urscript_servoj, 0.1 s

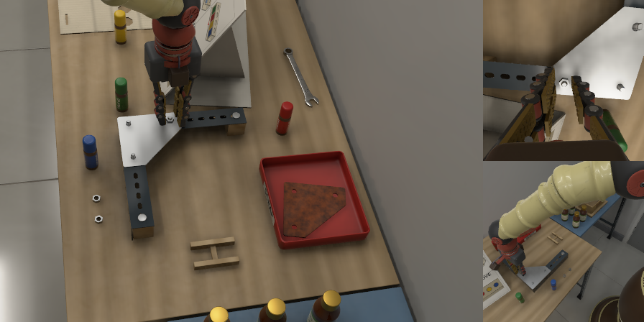R joints -54 33 28 71 0 48 113, 432 549 65, 0 1 -100, -86 -51 0, 22. Torso joints 199. Camera 634 -288 1079, -4 60 -80, 97 20 11
servoj([-0.9362, 0.5741, 0.4831, 1.2429, 0.0061, 0.8312, 1.9635])
rq_move(212)
set_torso([0.199])

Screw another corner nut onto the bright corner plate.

servoj([-0.9377, 0.5688, 0.4812, 1.2450, 0.0041, 0.8362, 1.9646])
rq_move(211)
